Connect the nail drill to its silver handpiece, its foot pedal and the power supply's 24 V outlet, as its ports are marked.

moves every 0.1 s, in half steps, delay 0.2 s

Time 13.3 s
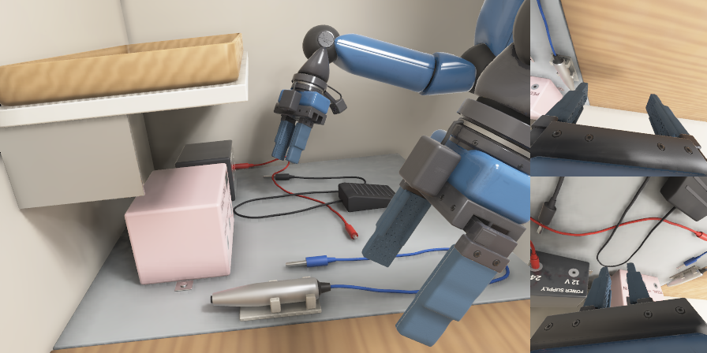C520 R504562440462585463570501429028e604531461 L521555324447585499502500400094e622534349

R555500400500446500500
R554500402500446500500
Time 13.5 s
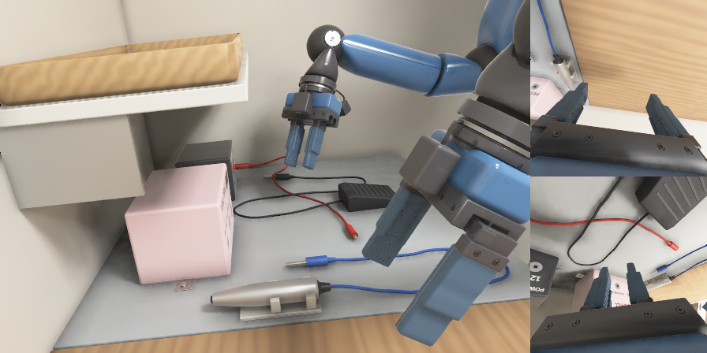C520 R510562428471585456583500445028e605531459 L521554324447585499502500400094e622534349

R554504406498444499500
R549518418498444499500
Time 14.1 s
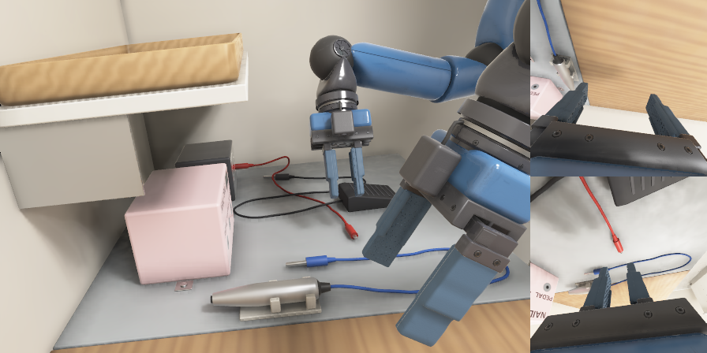C520 R526566402499585448600501498028e602530453 L521555324447585499502500400094e622534349

R500506500500498500500
hold
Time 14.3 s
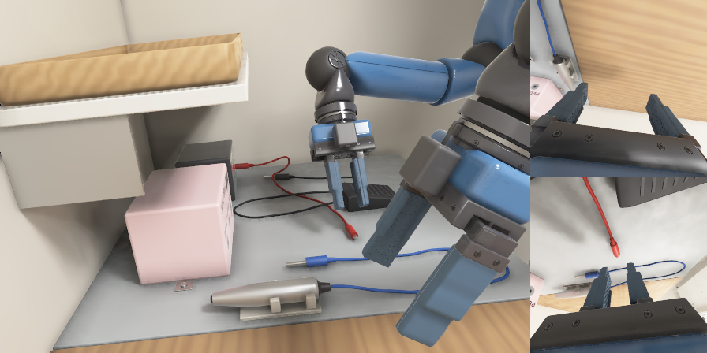C520 R527570400505585447600500509028e601529452 L521555324447585499502500400094e622534349

R500498500
hold
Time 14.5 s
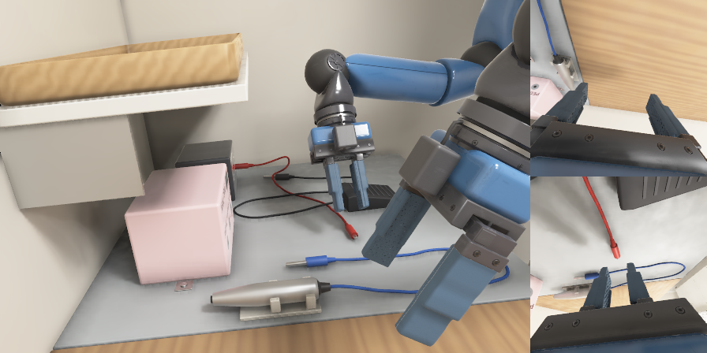C520 R527571400505585447599500510028e601529452 L521555324447585499502500400094e622534349

hold
R501516503500498500500
R499536506500494500500
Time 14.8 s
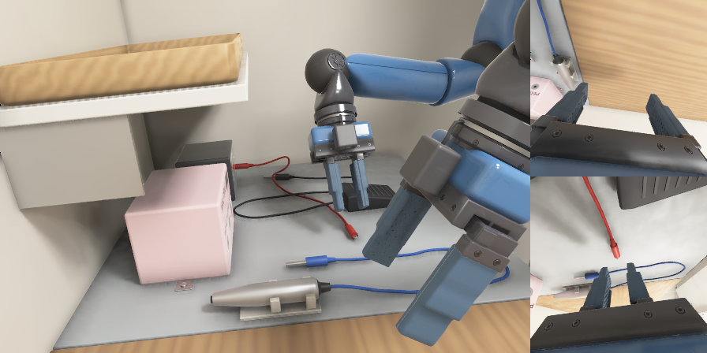C520 R527571400505585447599500510028e600529452 L521554324447585499502500400094e622534349

R500538504
R499530502
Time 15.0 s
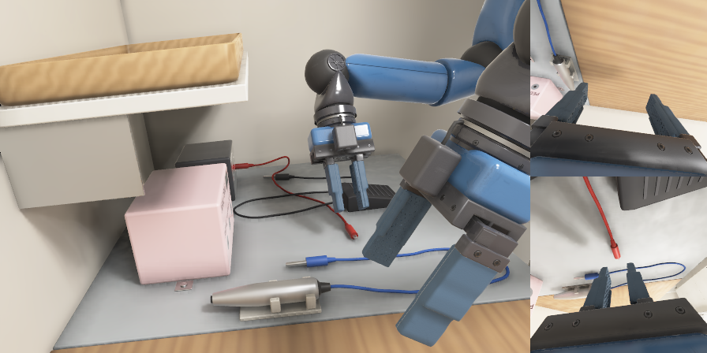C520 R527571400505585447599500510028e600529452 L521555324447585499502500400094e622534349

R500524500
R500516500
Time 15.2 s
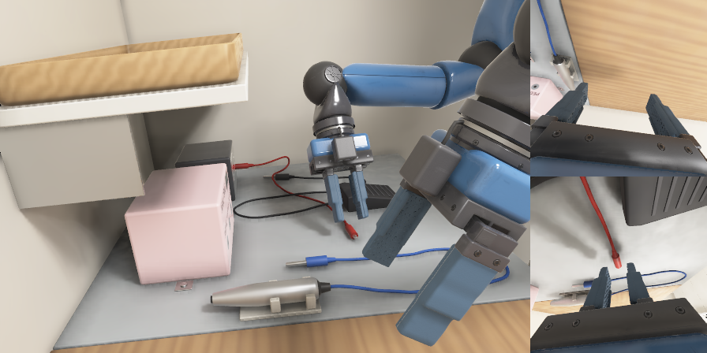C520 R527577401507585447599500513028e600529452 L521555324447585499502500400094e622534349

R500508500
hold
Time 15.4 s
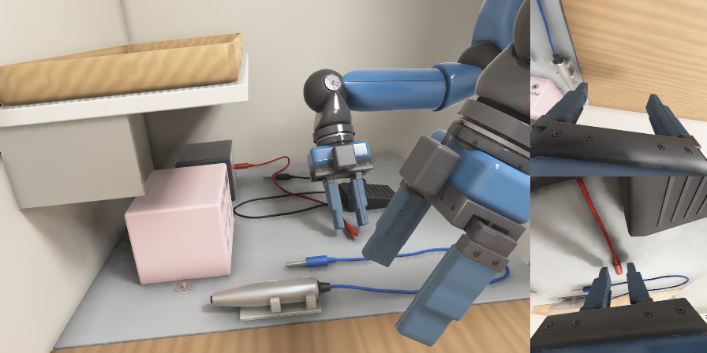C520 R527579401507585447599500513028e600529452 L521555324447585499502500400094e622534349

hold
R500498500500500500472
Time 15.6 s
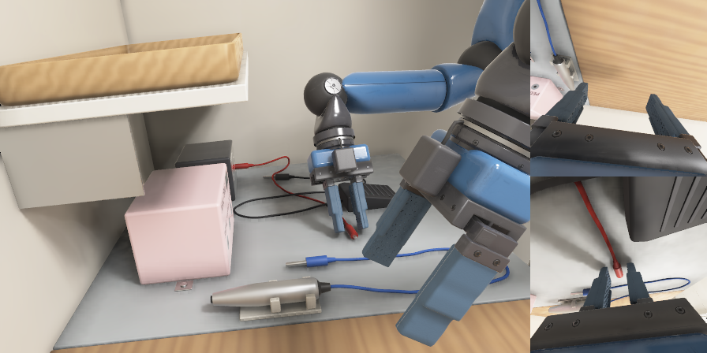C520 R527581401507585447599500513028e600529452 L521555324447585499502500400094e622534349

hold
hold
hold
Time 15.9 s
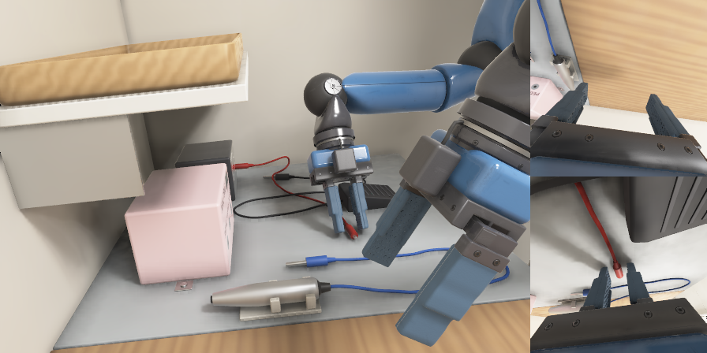C520 R527581401507585447599500513028e600529452 L521555324447585499502500400094e622534349

hold
hold
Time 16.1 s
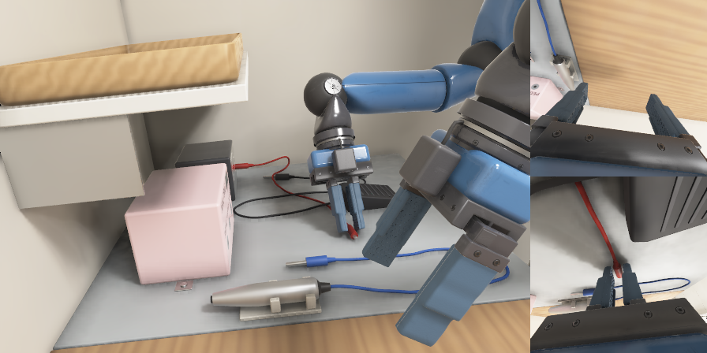C520 R527581401507585447599500513012e600529452 L521555324447585499502500400094e622534349

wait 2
R497472501500512500500
R492446502500528500500
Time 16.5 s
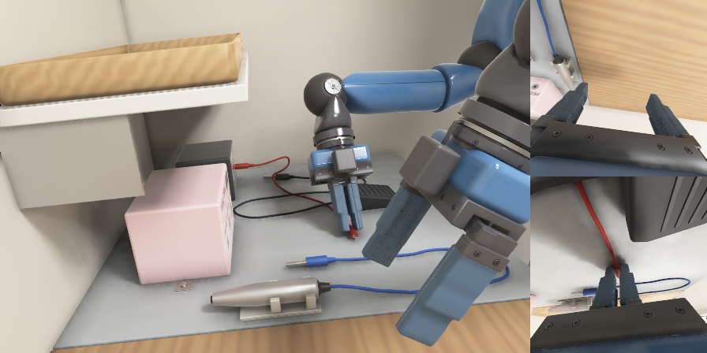C520 R527581401507585447599500513011e600529452 L521555324447585499502500400094e622534349

R482442506500542500500
R473450509500552500500
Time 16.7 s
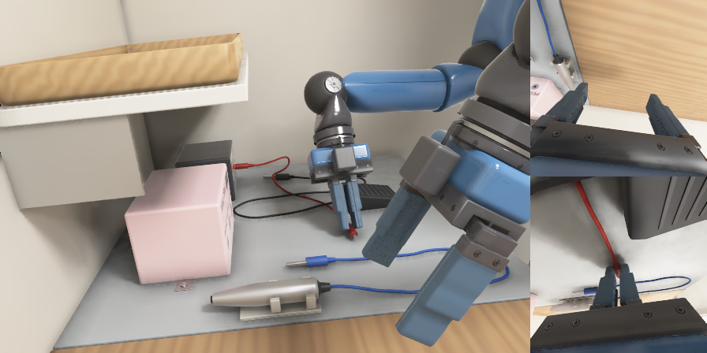C520 R527580401506585447599500511011e601530452 L521555324447585499502500400094e622534349

R463468514500556500500
R457490516498556499500
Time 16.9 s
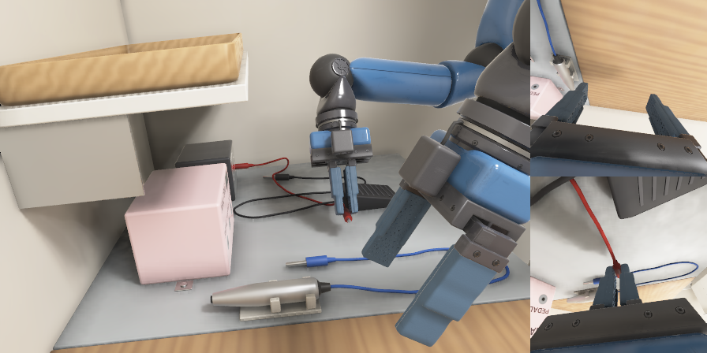C520 R524572401496585447600500493011e603530453 L521555324447585499502500400094e622534349

R453500518500558500500
R452500520500558500500
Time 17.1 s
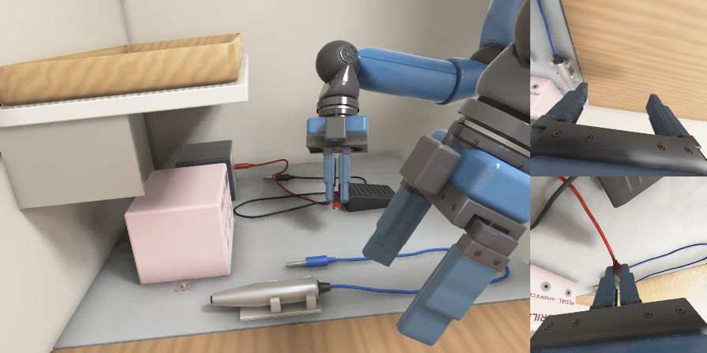C520 R521568403485585449596500472011e605531453 L521554324447585499502500400094e622534349

R455500519499558502500
R457500520499556502500
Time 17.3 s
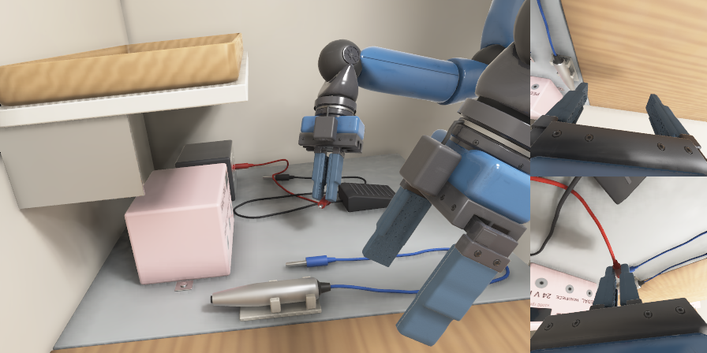C520 R515568405475585454588500452011e606531453 L521555324447585499502500400094e622534349

R457500523500556500500
R457500523500558500500
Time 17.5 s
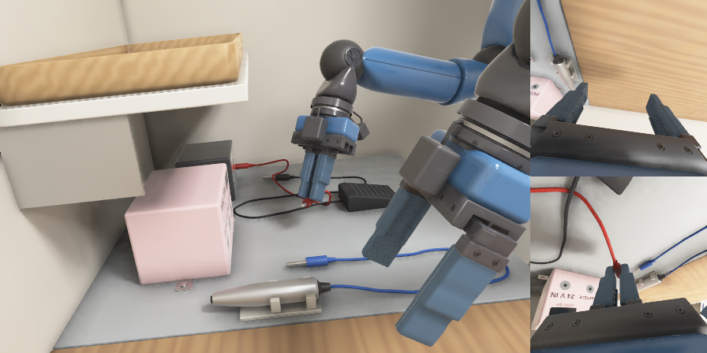C520 R511568407467585458578499438011e606531453 L521555324447585499502500400094e622534349

R457500523502558501500
R456502522502556501500
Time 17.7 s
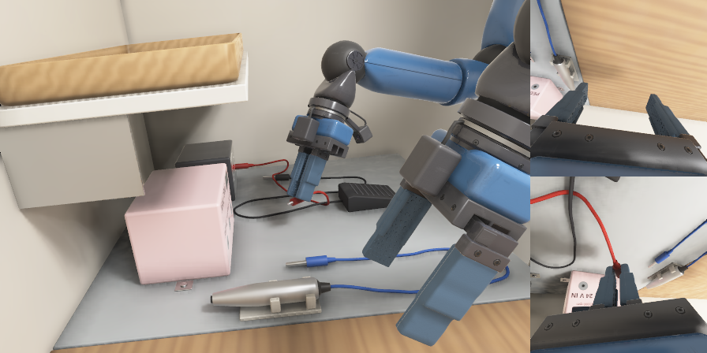C520 R507568409459585466563499423011e606531452 L521554324447585499502500400094e622534349

R450508520500554500500
R443512519500548500500
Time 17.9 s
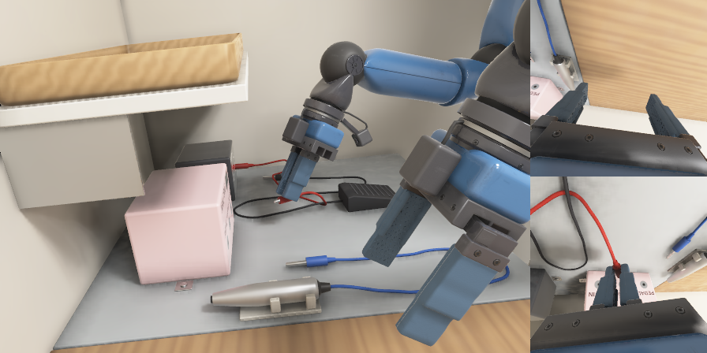C520 R501568412451585479540500408011e604530451 L521554324447585499502500400094e622534349

R446514511500530500500
R457516504499514502500
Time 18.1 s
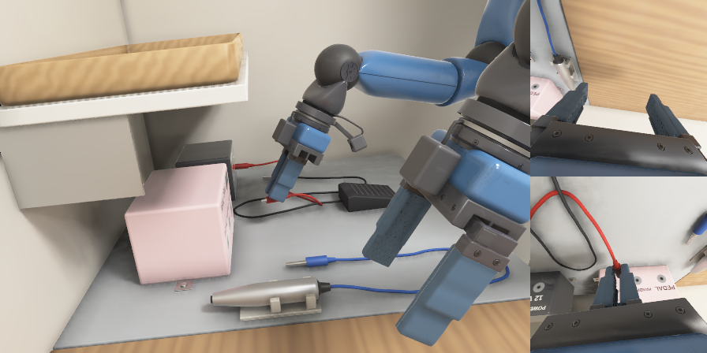C520 R497569414448585487525500403011e600529449 L521554324447585499502500400094e622534349

R477510502
hold
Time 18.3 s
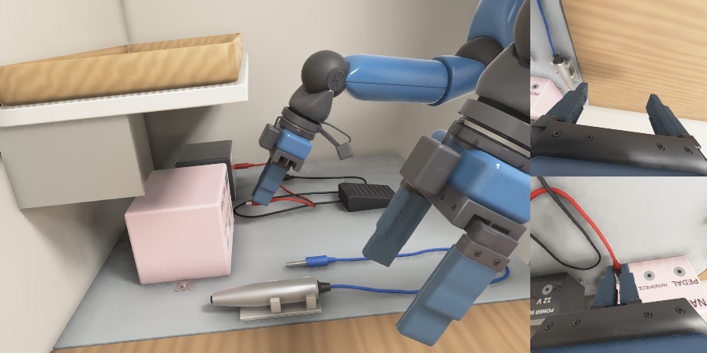C520 R490570416447585496509500400011e595526447 L521554324447585499502500400094e622534349

R503498499500500500500
hold
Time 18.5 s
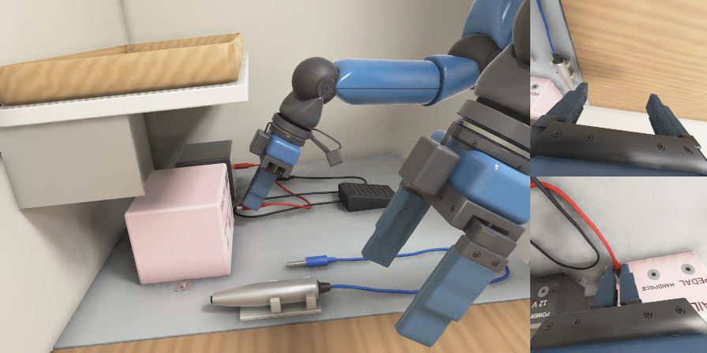C520 R486572416446584497505500400011e592525446 L521555324447585499502500400094e622534349

hold
R491500499
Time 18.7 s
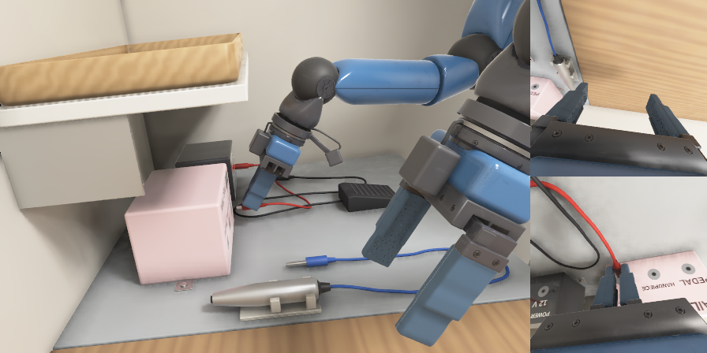C520 R486572416446584497505500400011e592525446 L521555324447585499502500400094e622534349

R484500499
R479498499
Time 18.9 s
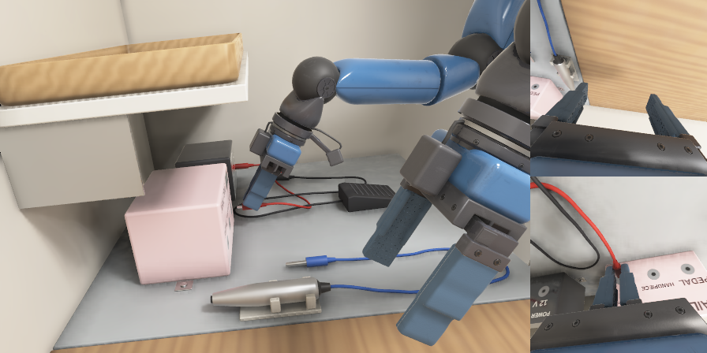C520 R486572416446584497505500400011e592525446 L521554324447585499502500400094e622534349

R477496500
R473496497500500500500
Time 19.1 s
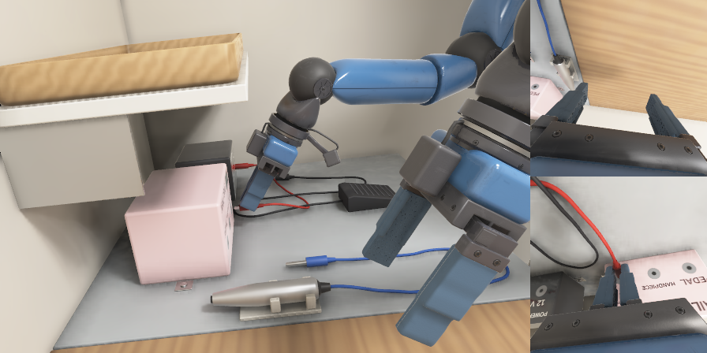C520 R485572416446584497505500400011e591524445 L521555324447585499502500400094e622534349

R469494497
R471494498
